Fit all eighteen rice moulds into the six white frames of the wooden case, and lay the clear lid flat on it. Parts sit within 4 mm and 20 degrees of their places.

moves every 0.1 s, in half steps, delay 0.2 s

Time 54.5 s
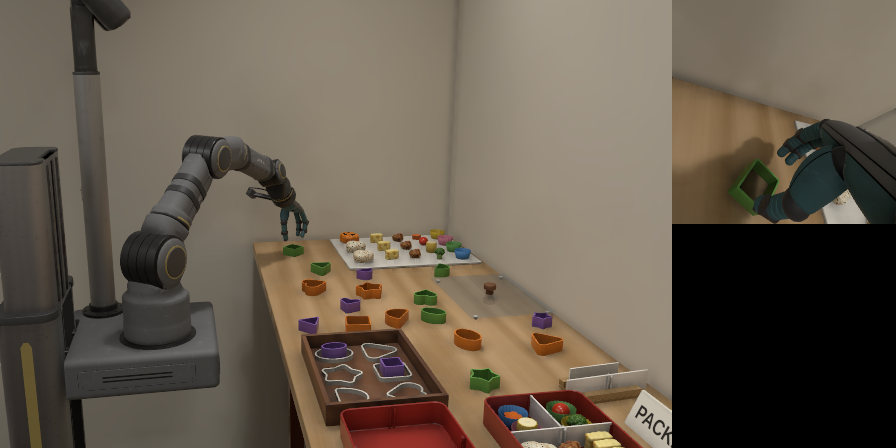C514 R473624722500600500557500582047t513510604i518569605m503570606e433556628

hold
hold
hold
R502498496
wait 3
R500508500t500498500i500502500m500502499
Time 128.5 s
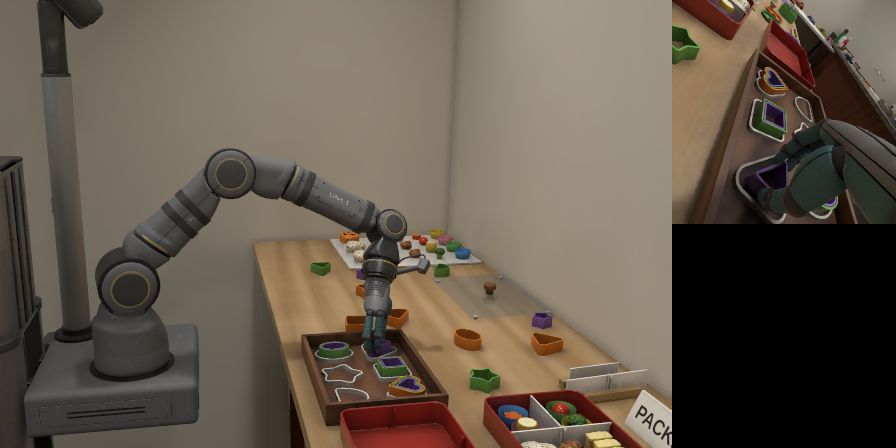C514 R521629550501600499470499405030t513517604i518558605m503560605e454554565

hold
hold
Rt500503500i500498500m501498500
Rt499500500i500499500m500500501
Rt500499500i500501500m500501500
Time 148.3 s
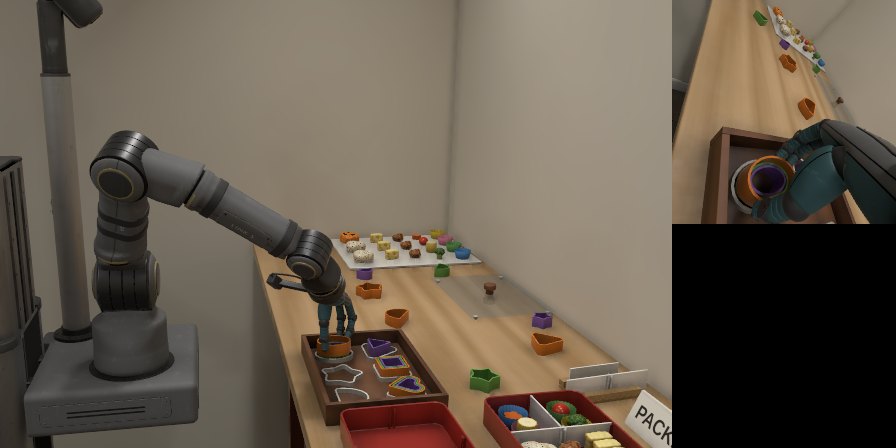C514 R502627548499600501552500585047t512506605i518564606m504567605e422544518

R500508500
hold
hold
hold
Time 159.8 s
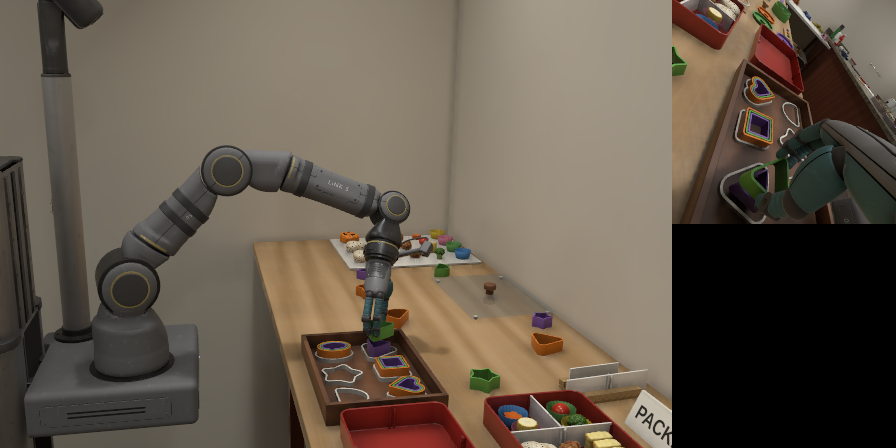C514 R521621550500600500466500406040t513512604i518565605m503564605e452553565

R500500498500500500500
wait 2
R498504500500498502500
R496508500500496504500
R498510500
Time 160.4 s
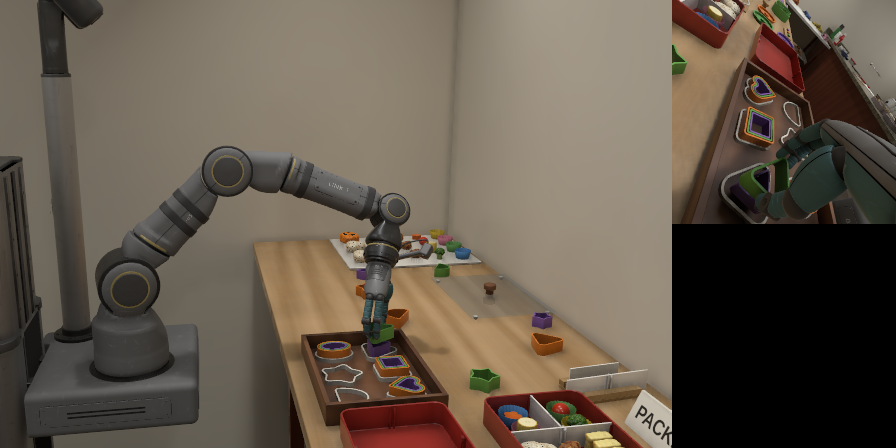C514 R521622550500600500467500406040t513512604i518565605m503564605e453553565

R500510500
R500512500
R500512500
R500512498
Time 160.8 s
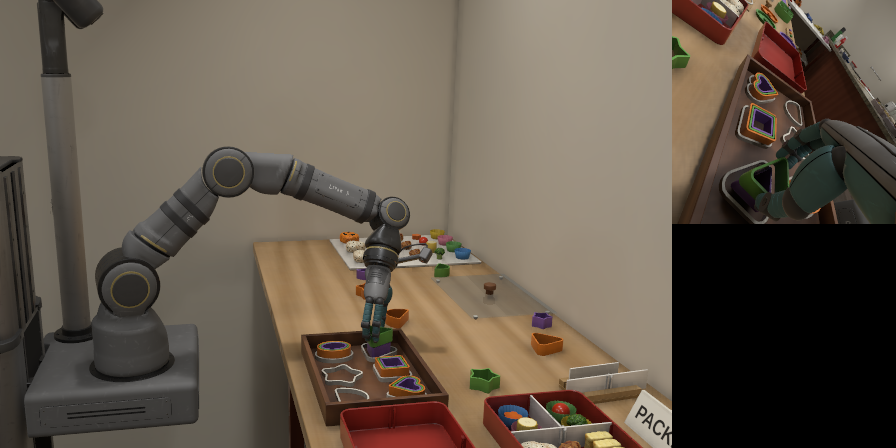C514 R521624550498600500468499405040t513512604i518565605m503564605e453554565

R500512498
R500512498
R502512498
R502512498
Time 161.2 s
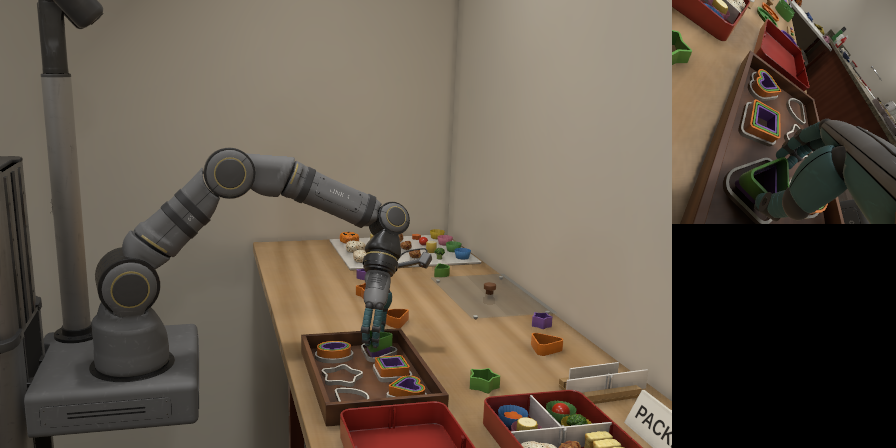C514 R521626550498600500468499405040t513512604i518565605m503564605e454554565

R500512498
R500512500
R500510500
hold
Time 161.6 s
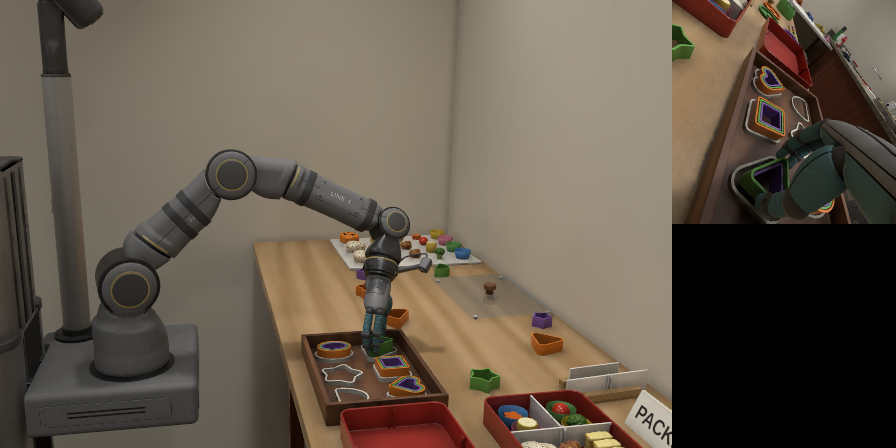C514 R521629550498600500468499405040t513512604i518565605m503564605e454555565

R500502498
hold
hold
Rt499503500i499498500
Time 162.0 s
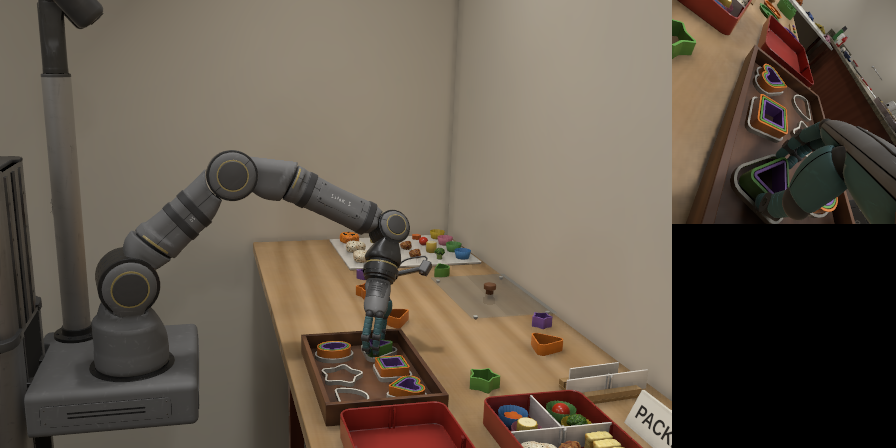C514 R521630550498600500468499405040t513512604i518565605m503564605e455555565

Rt500501500i500499500m500499500
Rt500499500i500501500m500501500
Rt500499500m500502500
Rt500498500i500502500m500502500
Rt500498500i500503500m500503500
Rt500498500
Rt500499500m500503500
R500498500
R500488500t500501500
R500476500
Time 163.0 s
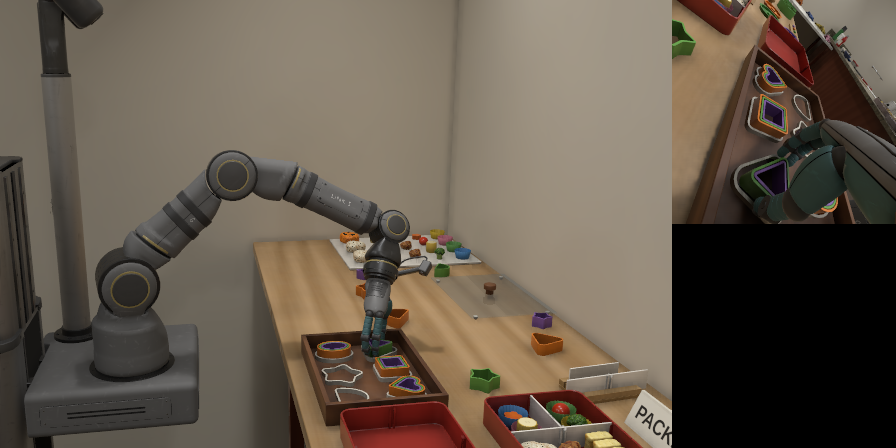C514 R521630550498600500468499405048t512509604i518569605m503569606e455555565

R500456498
R500440498
R500432498
R500434500
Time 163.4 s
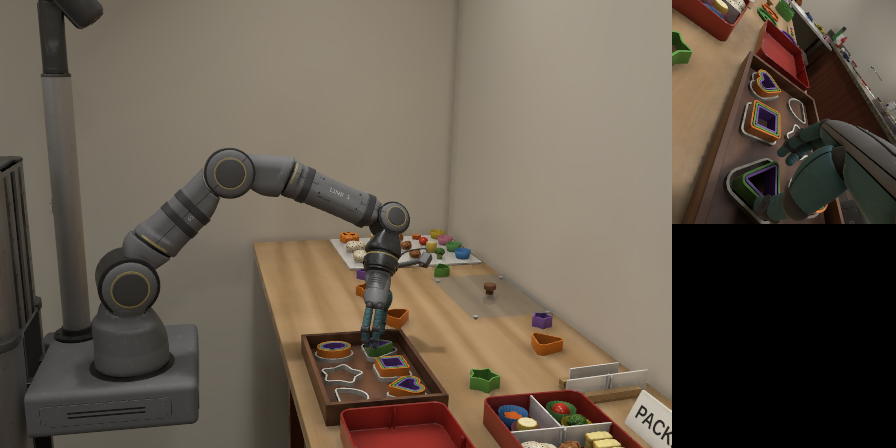C514 R521623550498600500468499405047t512509604i518569605m503569606e453554565

R500448500
R500462500
R500480498
hold
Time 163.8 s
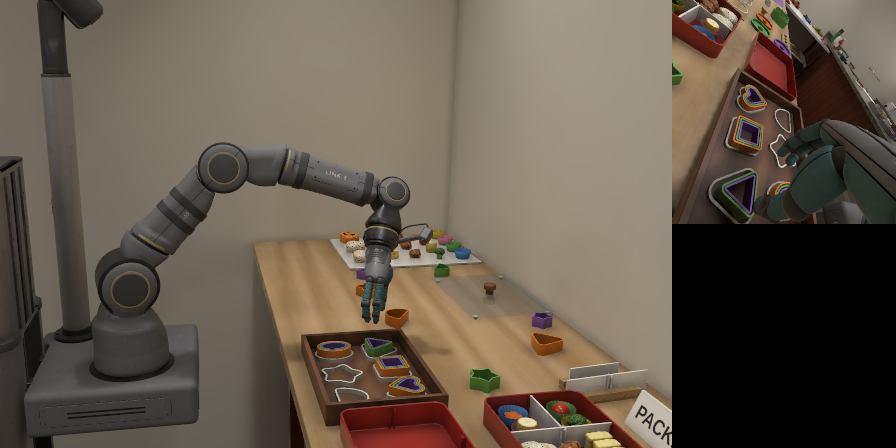C514 R521613550498600500468499405047t512509604i518569605m503569606e451552564

hold
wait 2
R500492500e502492498
R500478500e502478498
R500460498e502462498
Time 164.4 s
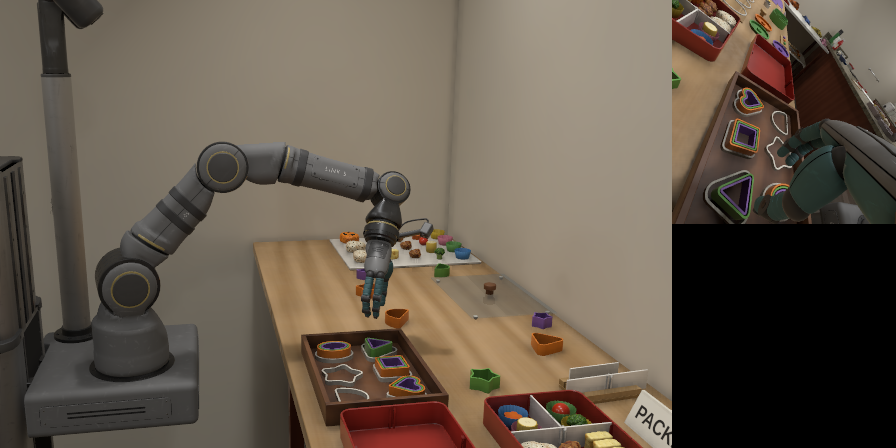C514 R521611550498600500468499405047t512509604i518569605m503569606e451551564

R500446498e500454500
R500444498e500452500
R500446500e500454500
R502452500e502456500
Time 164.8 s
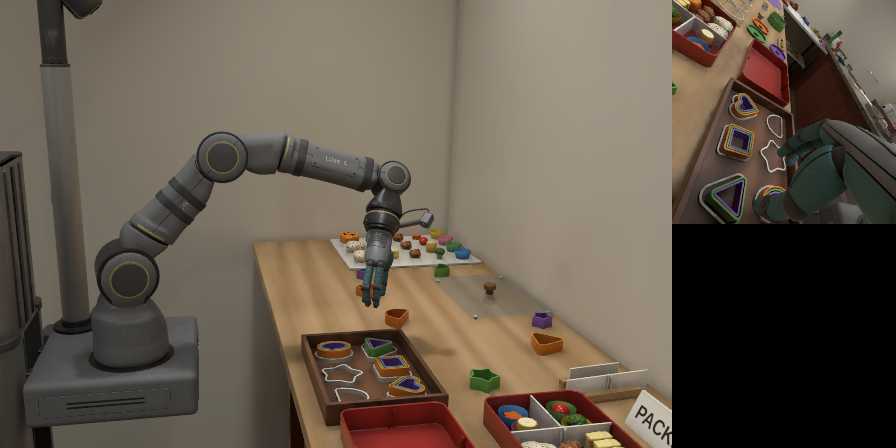C514 R521605550498600500468499405047t512509604i518569605m503569606e451546564

R502454500e502456500
R500456498e502454500
R500456498e502454500
R500454498e502454500
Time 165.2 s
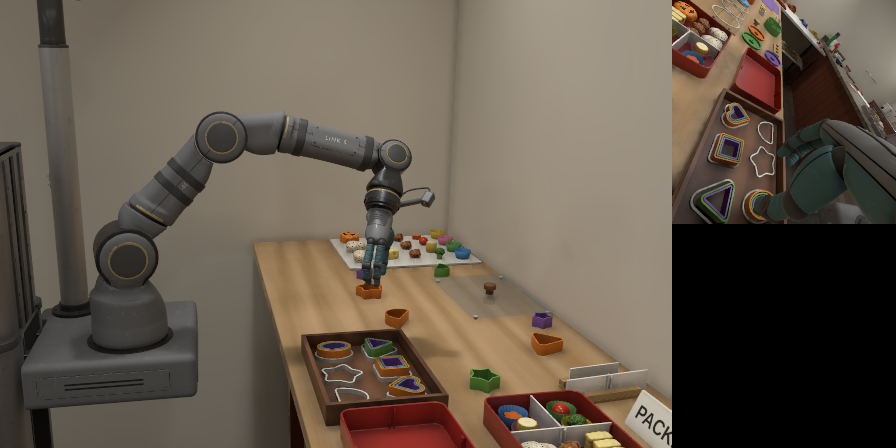C514 R521596550498600500468499405047t512509604i518569605m503569606e451537564

R500454500e502454500
R500460500e502454500
R500472498e502460502
hold
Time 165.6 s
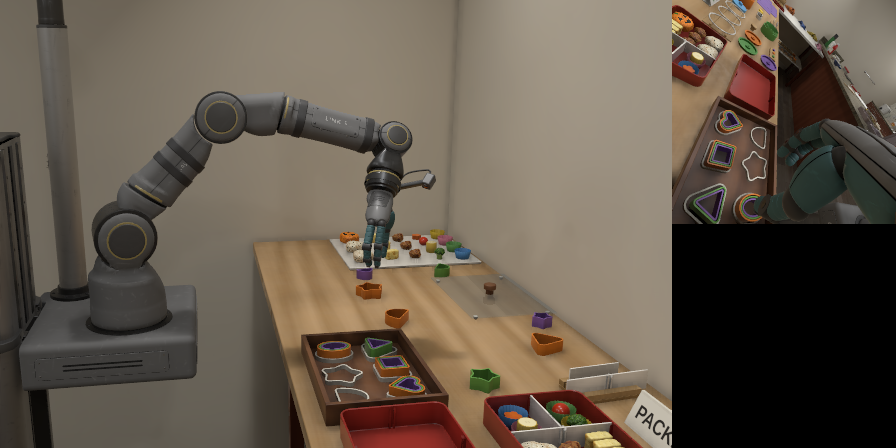C514 R521587550498600500468499405047t512509604i518569605m503569606e451529564

hold
hold
hold
hold
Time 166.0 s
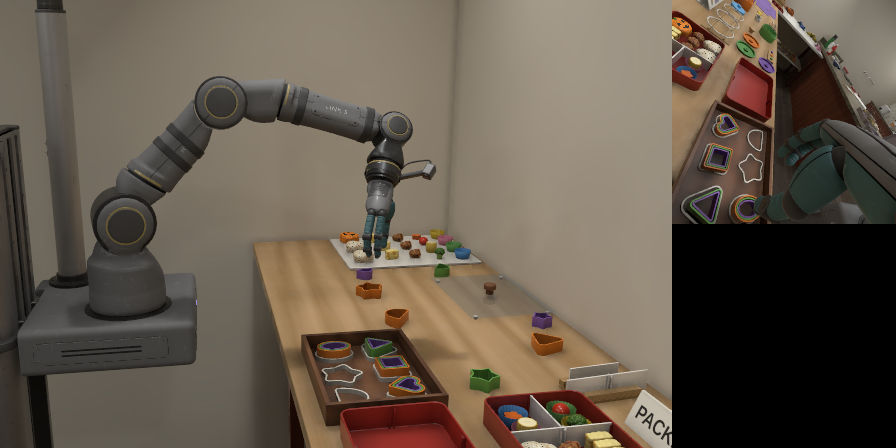C514 R521584550498600500468499405047t512509604i518569605m503569606e451524564

B502501500
B508506500
B517515500
R504500504 B527524500
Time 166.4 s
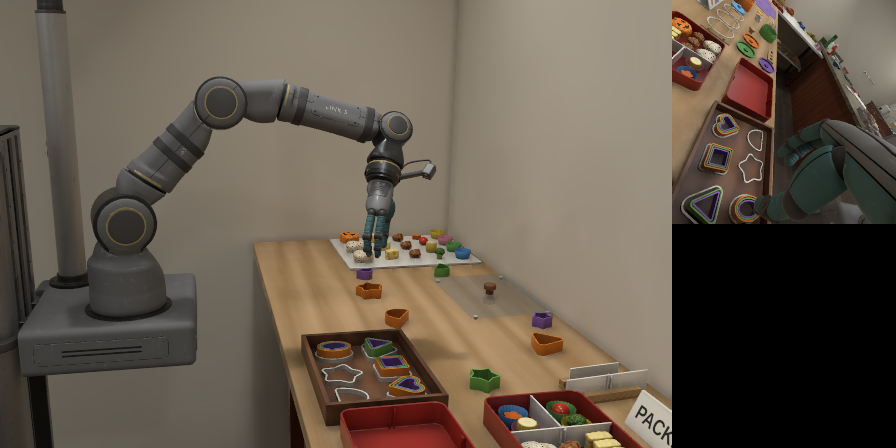C514 R521584550498600500468500405047t512509604i518569605m503569606e452524565

B536531500
B543536500
B548540500
B550542500
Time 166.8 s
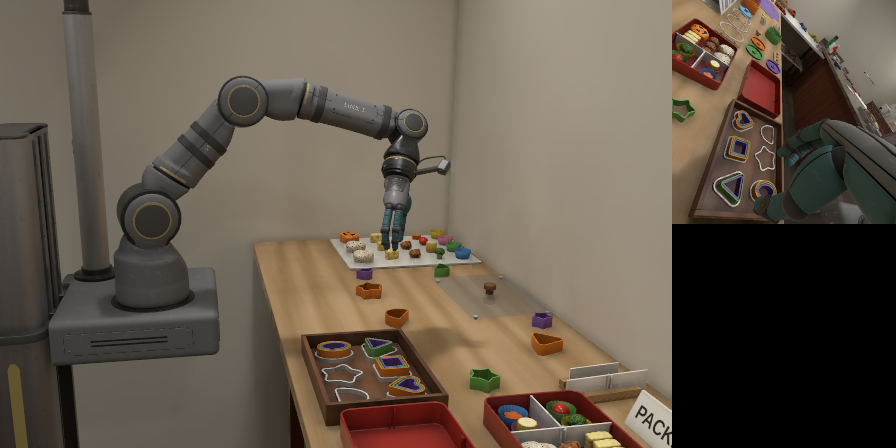C514 R533584565498600500468499405047t512509604i518569605m503569606e464524579

B549541500
B546538500
B541534500
B534529500
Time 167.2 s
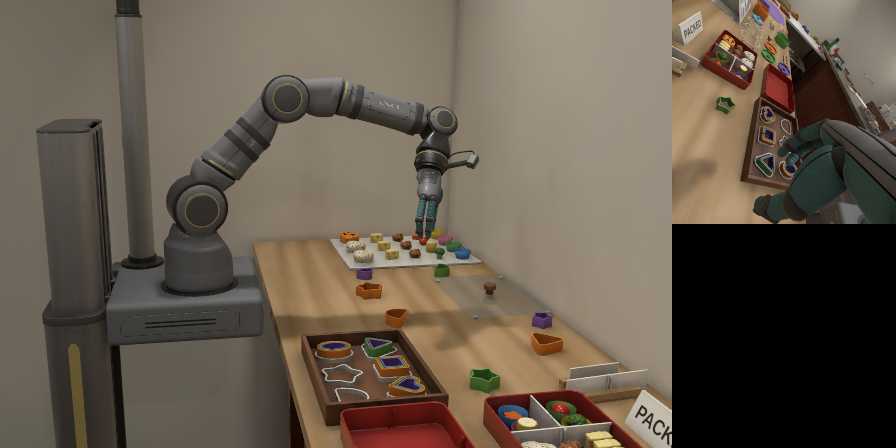C514 R549584584498600500468499405047t512509604i518569605m503569606e477524595

B525521500
B515512500
hold
hold
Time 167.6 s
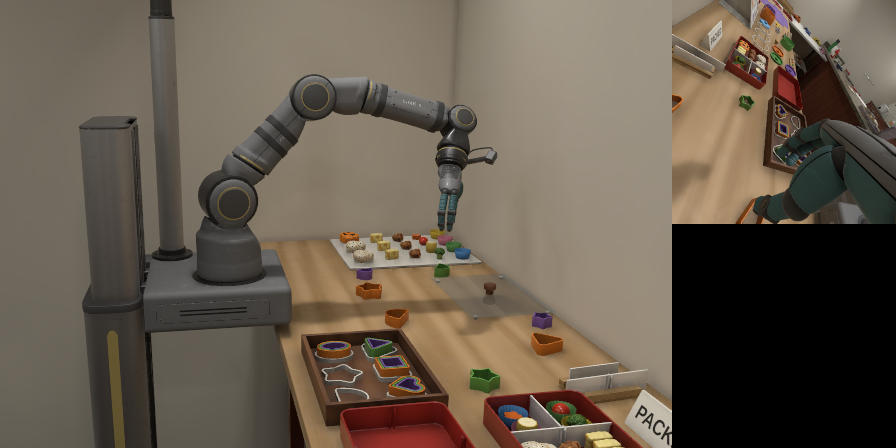C514 R560584598498600500468499405047t512509604i518569605m503569606e489524610

hold
hold
hold
hold
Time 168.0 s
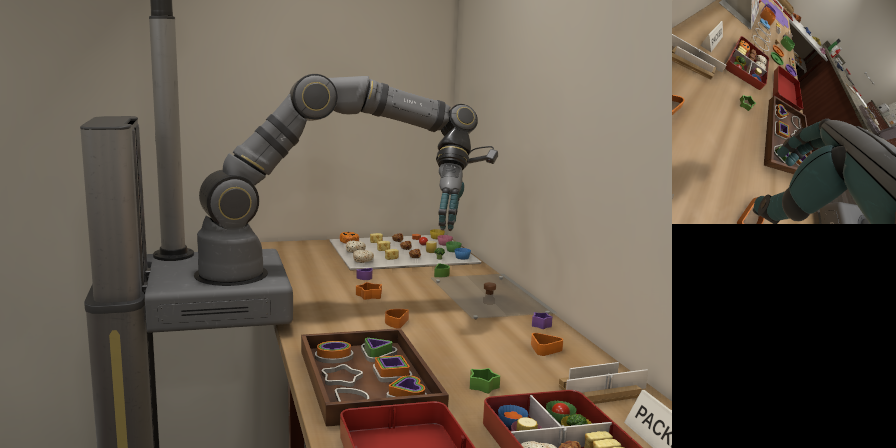C514 R560584597498600500468499405047t512509604i518569605m503569606e490524611

hold
R494504508500498500500t500505500i500496500m501495500
R488512522500494500500i500495500
R478522540500488500500t500505500i500495500m500495500
R469530556500482500500i500498500m500499500
